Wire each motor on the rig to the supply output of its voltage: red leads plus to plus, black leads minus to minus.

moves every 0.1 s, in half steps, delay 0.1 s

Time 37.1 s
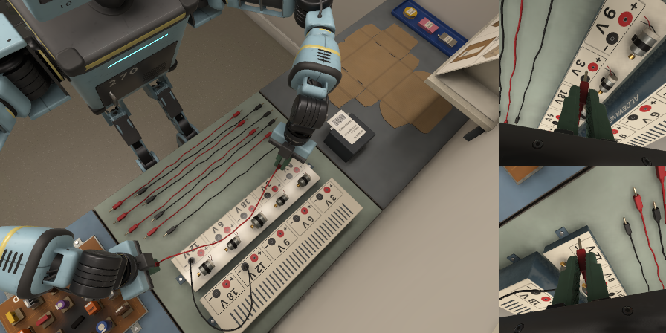C568 R453694263527595512459500591010e367636281 L533694331484595475584500446010e549632422

R526476501508528475500e475496504 L480468435478474513500
R527480505506530476500 L477470429478474510500
R530486511506530478500 L477472424478474507500
R533488513504530480500 L478474419478472507500
R536490516502532480500 L475474414481470507500e477490453
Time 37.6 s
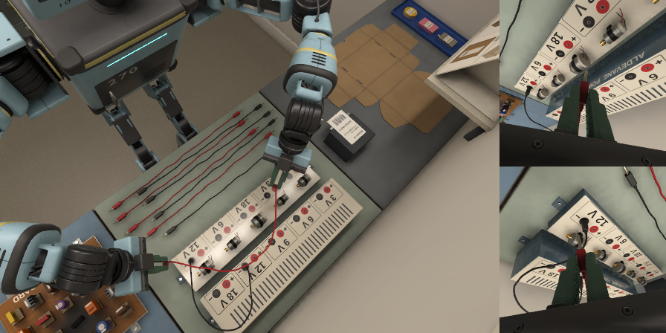C568 R461689264550586508485500599010e360637282 L527686313484586452594500467010e547632417

R537494519500532479500 L473476412482470505500e470480444
R535494520499534480500 L473476410482472503500
R535496520497534482500 L474476408480470501500
R538500523497534482500 L474480408480470501500
R537508522497534482500 L474486408482470500500
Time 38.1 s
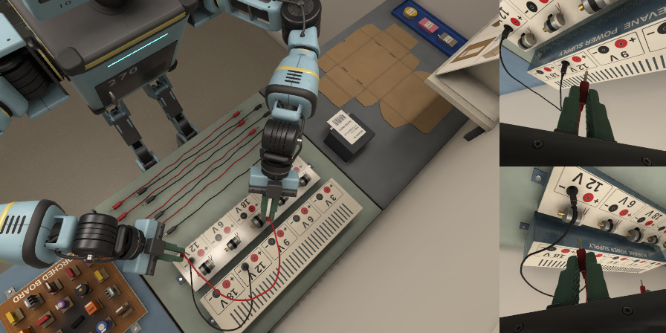C568 R471687270564576489516501599010e359637282 L520680288496576435600500494010e539629401

R535526520496532483500 L477504411483470498500
R532546518495530485500 L479526421484472497500e438512434
R520574510498524490500e531546495 L489558453490480496500
R509590502500514494500e523550499 L496578483496488499500
R500584500499508499500e513546501 L503578500500492500500
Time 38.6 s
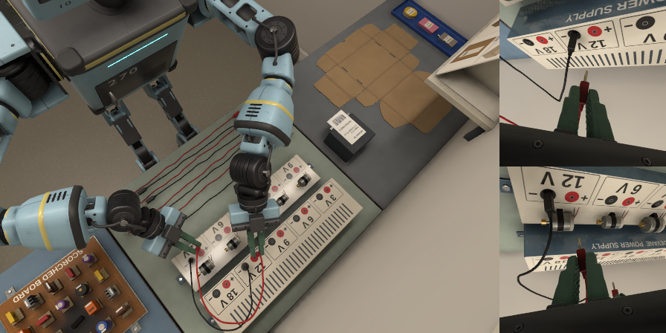C568 R478697274568567471539500592010e366644281 L515684270512567427599500516010e525632385

R500564500 L502560501
R500534500500502500500 L500532500
R500512500
L501500501
hold
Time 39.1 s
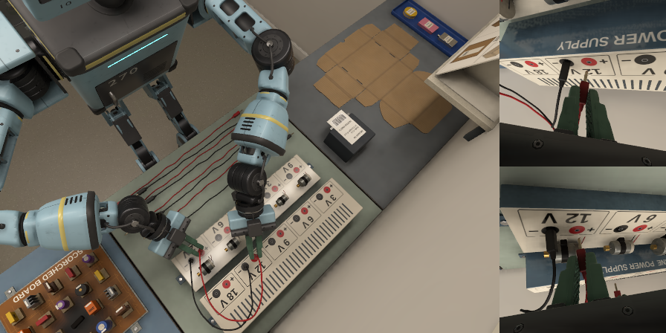C568 R479711274567567468543500590010e369652281 L515697270514567427598500519010e523639383

hold
hold
hold
hold
hold
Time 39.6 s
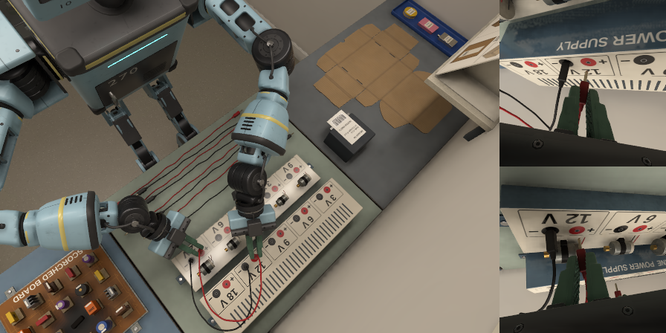C568 R479711274567567468543500590010e369652281 L515697270514567427598500519010e523639383

R499504499 L500504500
R497512500 L500514500
R497520500 L500522500
R500524500 L500526500
R501526501 L500528500
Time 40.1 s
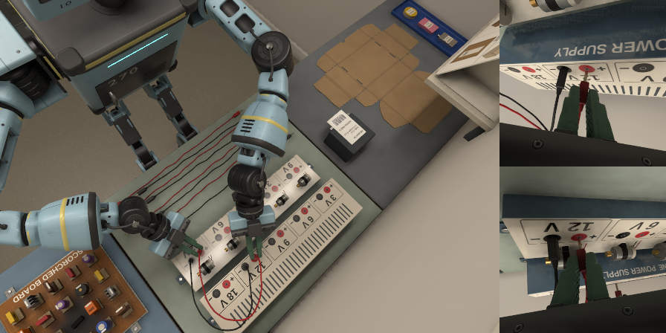C568 R478714274567567468543500590010e369654281 L515700270514567427598500519010e523641382

R500530500 L500530500
R500532500 L500530500
R499530501 L500530500
R500534500 L501532498
R500532500 L501534499
